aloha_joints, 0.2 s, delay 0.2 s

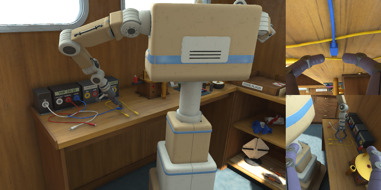R joints 72 43 -35 105 -83 42 142, 319 -117 451, -26 86 -44, 93 34 11, 126, tips 0 -74 146, 0 74 147. L joints 37 72 -85 101 -23 1 -48, 293 337 23, 24 -47 -85, 89 46 -1, 29, tips 0 23 130, 0 -23 131. Torso joints 621. Base. Camera -967 343 562, 93 -11 -35, -11 -99 2
[0.649, 1.263, -1.490, 1.764, -0.402, 0.024, -0.835, 0.23, 0.000, 0.023, 0.130, 0.000, -0.023, 0.131, 1.252, 0.755, -0.618, 1.839, -1.445, 0.731, 2.475, 1.00, 0.000, -0.074, 0.146, 0.000, 0.074, 0.147, 0.621, 0.000, 0.000, 0.000]

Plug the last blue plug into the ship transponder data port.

[0.622, 1.197, -1.498, 1.687, -0.370, 0.021, -0.861, 0.23, 0.000, 0.023, 0.130, 0.000, -0.022, 0.131, 1.252, 0.755, -0.617, 1.840, -1.445, 0.731, 2.476, 1.00, 0.000, -0.074, 0.146, 0.000, 0.074, 0.147, 0.621, 0.000, 0.000, 0.000]
